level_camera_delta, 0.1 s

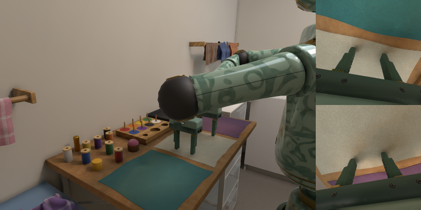R 210 358 858, 0 100 0, -80 0 60, 56. L 94 357 698, 0 100 1, -79 -1 61, 56. Base. Camera 1238, 0 26 96, 100 1 0

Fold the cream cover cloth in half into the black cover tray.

R500502500 L500503500
